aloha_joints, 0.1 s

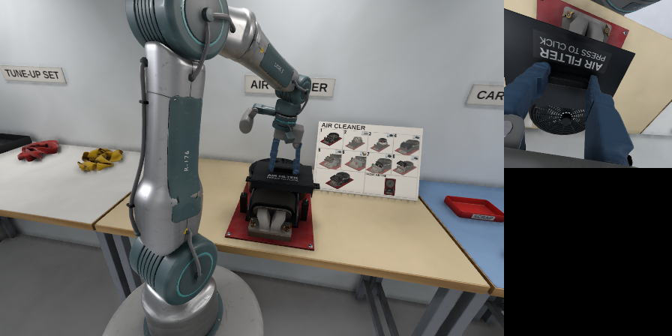R joints 54 4 112 8 68 -30, 298 -313 204, 8 12 -99, 45 88 14, 59. Torso joints 108. Base. Camera -322 -41 536, 85 -27 -45, -29 -96 2
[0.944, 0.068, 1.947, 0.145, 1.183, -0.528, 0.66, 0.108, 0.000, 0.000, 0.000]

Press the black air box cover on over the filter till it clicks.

[0.908, 0.057, 2.025, 0.156, 1.119, -0.505, 0.55, 0.108, 0.000, 0.000, 0.000]
